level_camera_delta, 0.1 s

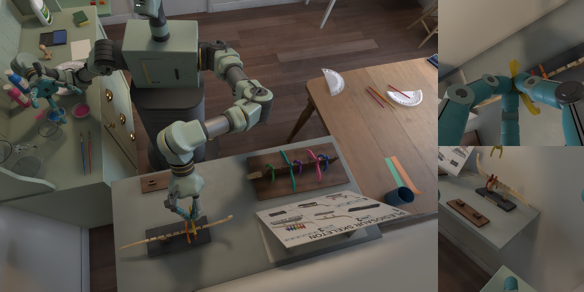R -539 757 511, 69 7 -72, -72 18 -67, 142, tips 0 -82 147, 71 41 147, -71 41 147. L -43 714 124, 14 78 -61, -97 0 -23, 2, tips 0 13 147, 6 -4 145, -6 -5 144. Base. Camera 1017, 4 90 43, 100 -5 0

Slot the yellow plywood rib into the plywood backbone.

R500500500500500500500 L464530482499500500498t500487493i493509495m510507493 B500500500
